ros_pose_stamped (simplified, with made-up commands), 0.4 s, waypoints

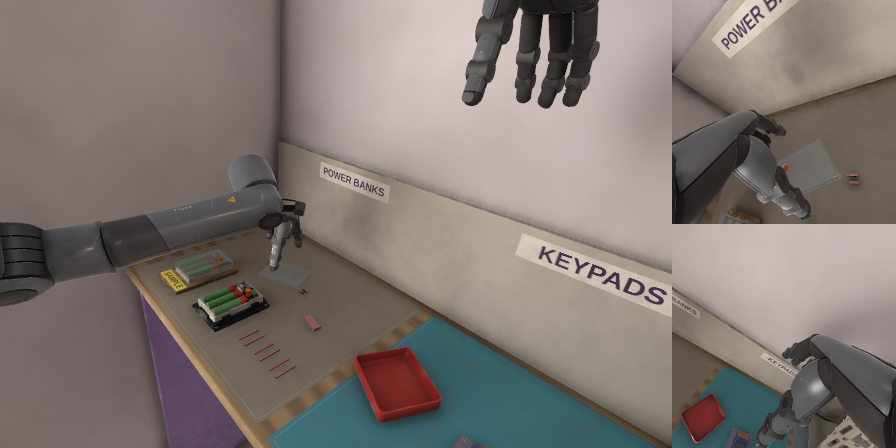R 607 33 441, 0 0 -100, 100 0 0, 96, tips 17 -13 122, 29 106 124, 6 107 125, -18 107 121. L 609 451 60, 0 -1 -100, -81 -59 1, 66, tips 17 9 123, 29 -103 124, 6 -44 75, -13 -40 67. Camera 247 -155 457, 58 70 -42, 79 -61 7
right_pose: {position: {x: 0.6065, y: 0.0334, z: 0.4408}, orientation: {x: 0.707, y: 0.707, z: 0.000, w: 0.000}}
right_gripper: {position: 0.0960}
right_thumb: {thumb_x: 0.0168, thumb_y: -0.0127, thumb_z: 0.1219}
right_index: {index_x: 0.0291, index_y: 0.1059, index_z: 0.1235}
right_middle: {middle_x: 0.0056, middle_y: 0.1070, middle_z: 0.1246}
right_ring: {ring_x: -0.0180, ring_y: 0.1068, ring_z: 0.1211}
left_pose: {position: {x: 0.6091, y: 0.4506, z: 0.0604}, orientation: {x: 0.892, y: -0.451, z: 0.002, w: 0.006}}
left_gripper: {position: 0.0662}
left_thumb: {thumb_x: 0.0171, thumb_y: 0.0092, thumb_z: 0.1230}
left_index: {index_x: 0.0288, index_y: -0.1031, index_z: 0.1245}
left_middle: {middle_x: 0.0056, middle_y: -0.0440, middle_z: 0.0747}
left_ring: {ring_x: -0.0131, ring_y: -0.0401, ring_z: 0.0667}

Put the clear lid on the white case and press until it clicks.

right_pose: {position: {x: 0.6062, y: 0.0338, z: 0.4409}, orientation: {x: 0.707, y: 0.707, z: 0.000, w: 0.000}}
left_pose: {position: {x: 0.6110, y: 0.4513, z: 0.0603}, orientation: {x: 0.893, y: -0.450, z: 0.002, w: 0.002}}
left_gripper: {position: 0.0671}
left_thumb: {thumb_x: 0.0168, thumb_y: 0.0102, thumb_z: 0.1224}
left_index: {index_x: 0.0287, index_y: -0.1024, index_z: 0.1248}
left_middle: {middle_x: 0.0056, middle_y: -0.0440, middle_z: 0.0748}
left_ring: {ring_x: -0.0132, ring_y: -0.0402, ring_z: 0.0662}
